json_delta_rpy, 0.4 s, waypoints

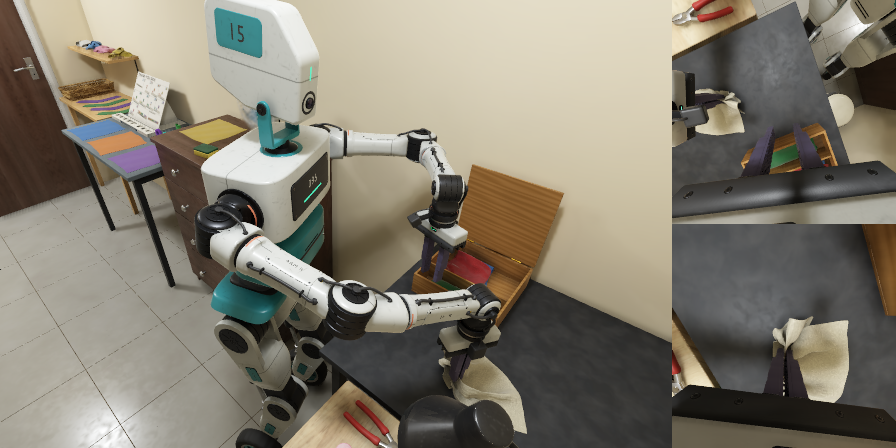R 573 -102 34, -2 0 -100, 79 61 -2, 3. L 459 66 193, -1 0 -100, -82 57 1, 34. Base. Camera 507 -730 883, -31 76 -58, 93 38 0

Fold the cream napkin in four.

{"right": {"position": {"x": 4.1, "y": 26.5, "z": 1.4}, "rotation": {"roll": -0.2, "pitch": 0.1, "yaw": 2.3}}, "left": {"position": {"x": -0.5, "y": 4.4, "z": 0.3}, "rotation": {"roll": -0.4, "pitch": -0.2, "yaw": 0.7}}, "base": {"forward": 0.0, "left": 0.0, "turn_left": -2.0}}
